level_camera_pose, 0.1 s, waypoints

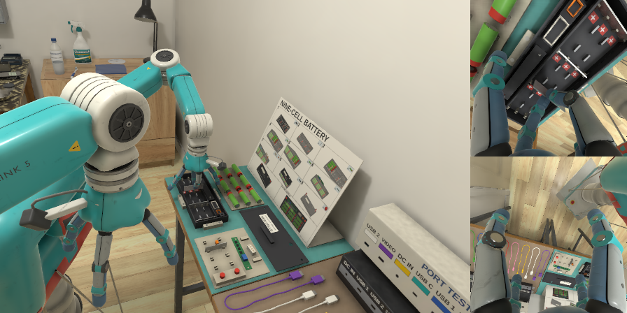R -120 370 314, 0 100 0, 6 0 100, 126, tips 0 -73 123, 72 0 123, 0 72 123, -72 0 123. L -57 645 837, 0 100 0, 33 0 -94, 0, tips 0 4 123, 75 0 122, 0 -6 123, -81 0 120. Base. Camera 699, 6 53 85, 99 -11 0
R470592329500600500506500600126t500500500i500500500m500500500r500500500 L486661459500600500533500406000t500500500i500500500m500500500r500500500 B500500500

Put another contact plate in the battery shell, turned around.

L484663464500600500539500408000t500492495m500512493r496500497
